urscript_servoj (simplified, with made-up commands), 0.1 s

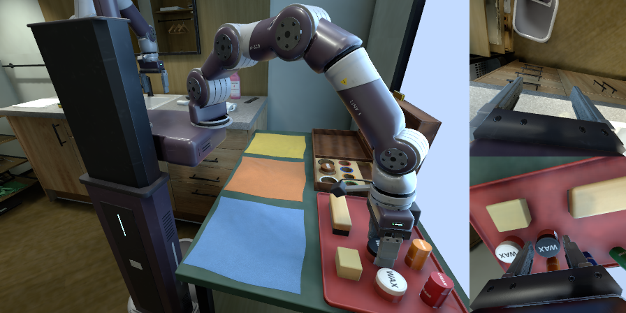R joints 113 50 21 68 5 36 -32, -126 -660 37, 1 -9 -100, 100 9 0, 58. L joints 6 -10 16 126 0 49 0, 306 214 256, -1 1 -100, -10 100 1, 94. Torso joints 700. Base. Camera -540 -509 431, 82 34 -45, 36 -93 -4
right: servoj([1.9677, 0.8780, 0.3646, 1.1869, 0.0797, 0.6324, -0.5525])
right: rq_move(98)
left: servoj([0.1022, -0.1682, 0.2773, 2.1922, -0.0073, 0.8487, -0.0006])
left: rq_move(0)
set_torso([0.700])
set_base([0.000, 0.000, 0.0000])

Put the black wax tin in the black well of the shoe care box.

right: servoj([1.9684, 0.8780, 0.3667, 1.1877, 0.0792, 0.6249, -0.5529])
left: servoj([0.1014, -0.1682, 0.2772, 2.1922, -0.0079, 0.8487, 0.0004])
set_base([0.000, 0.000, 0.0001])
